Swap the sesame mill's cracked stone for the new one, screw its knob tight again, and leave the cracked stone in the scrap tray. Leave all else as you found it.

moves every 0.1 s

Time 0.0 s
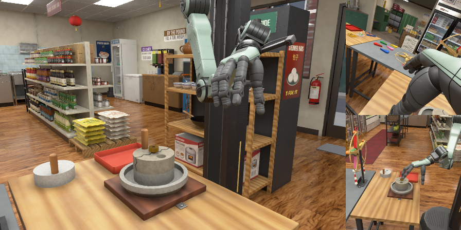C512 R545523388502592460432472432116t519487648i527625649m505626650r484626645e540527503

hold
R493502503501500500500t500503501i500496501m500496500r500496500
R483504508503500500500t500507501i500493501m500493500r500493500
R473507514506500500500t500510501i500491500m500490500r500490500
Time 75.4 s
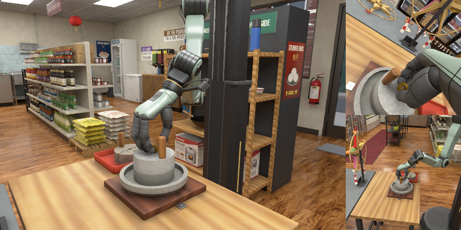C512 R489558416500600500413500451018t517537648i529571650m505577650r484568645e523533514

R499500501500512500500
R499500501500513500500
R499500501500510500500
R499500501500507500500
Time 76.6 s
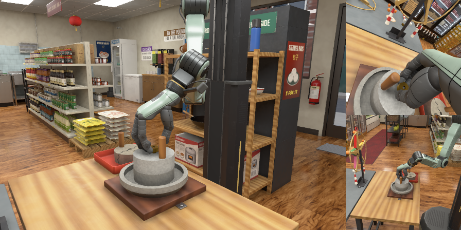C512 R488558416500600500403500476018t518537648i529570649m506577650r484568645e524531508

R499500501500509500500t512537485i498482493
R499499500501508500500
R499499501501506500500
hold
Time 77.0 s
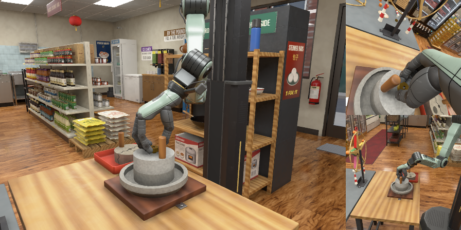C512 R488558415500600500401500486012t527542647i529569649m505576650r484568645e524529505

Rt502529487m501480491
R502499503500500499500t493516491i498485493m500488495
R503498503t492515493i498482493m500486496r500498500
R502496502i499482492r500496500
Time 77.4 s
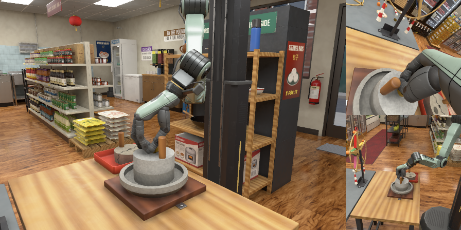C512 R487558415500600500401500487000t532560641i527567649m504572649r484568645e524529505

R501494502i500480492m502486495
R501491501t493517492i500478491m502484494r500496500
R501488501r500497500
R502488499r500497500
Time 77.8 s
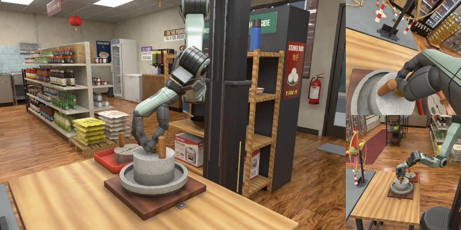C512 R486555416500600500401500487000t535559642i536568650m505567650r484563645e523529504

R503491498t490519491m501488495
hold
Rt489520490i489477490r500501500
Rt483484507i490498500m500508505
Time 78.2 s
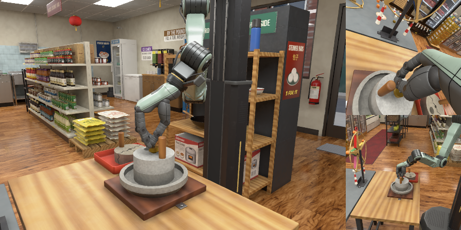C512 R488553415500600500401500487000t536559642i538568650m506555645r484562645e524528503

Rt489485507i490497499m499513505r500506500
R499498500t488483505i493503499m500515504r500510500
R500497500t495488501i498508499m500512501r500512500
R500496500t496489500i499512500m500511500r500512500
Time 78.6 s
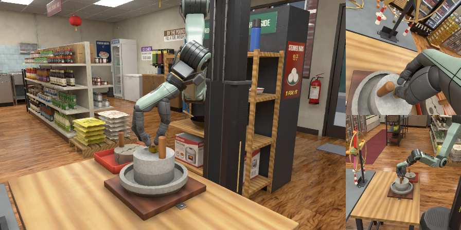C512 R487553415500600500401500487011t522541648i528570650m505571650r484572645e523528503

R499496500t497489500i499511500m500511500r500511500
Rt499489500i500511500m500511500r500511500
Rt500491500i500509500m500509500r500508500
hold
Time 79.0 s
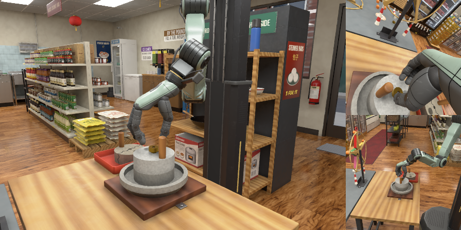C512 R487551415500600500401500487038t520528648i527584650m505585650r484585645e523528502

hold
Rt500499500
hold
hold
R500488501498500501500t500499500i500501500m500501500r500502500
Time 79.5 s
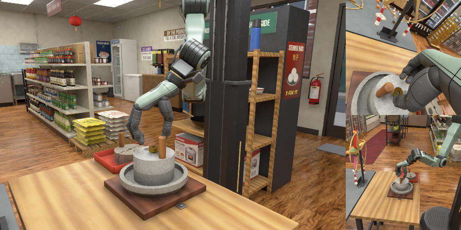C512 R487552415500600500401500487043t520526648i527587650m505587650r484587645e523528502

R500477501496500502500t500495500i500505500m500505500r500505500
R500474499492500503500t500492500i500508500m500508500r500508500
R498476496487500505500t500490500i500510500m500510500r500510500
R496480492485500506500t500490500i500509500m500509500r500510500
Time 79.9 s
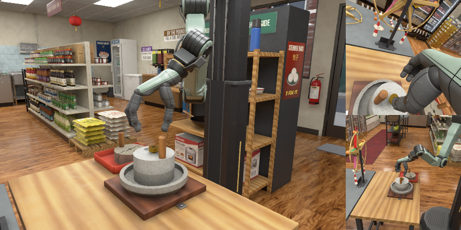C512 R486541414495599488401493487058t520518648i527595650m505595650r484595645e524529504

R495484488485500507500
R495487487484500507500r500503500
R495488487484500507500
R495487488484500507500
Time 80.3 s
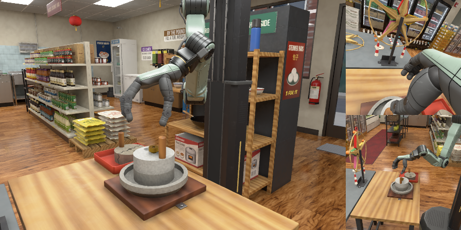C512 R484534407485592465402481490070t520512648i527600650m505600650r484601645e525531509

R495488489485500506500
R495490490488500505500
R497493492491500504500
R498496496494500502500
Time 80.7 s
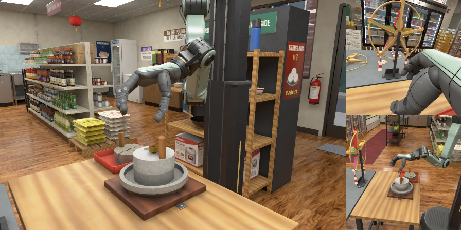C512 R482529402479583449404472494070t520511648i527600650m505600650r484601645e526532513

hold
R500500500
hold
hold
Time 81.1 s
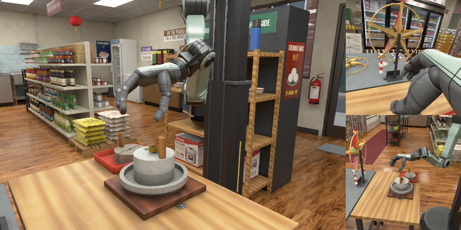C512 R482529402479582447404472495070t520511648i527600650m505600650r484601645e526533514

hold
hold
hold
hold
